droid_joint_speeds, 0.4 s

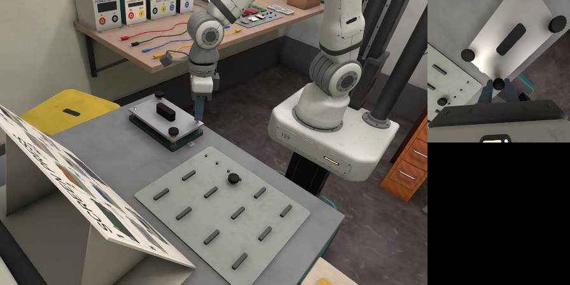R joints 32 14 124 0 42 -167, 408 -214 75, 0 0 -100, -69 -72 0, 26. Torso joints 401. Camera 943 222 544, -63 -44 -63, -64 76 11

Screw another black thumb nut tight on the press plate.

[0.00, 0.03, 0.01, 0.00, -0.04, 0.00, 0.82, 0.000]
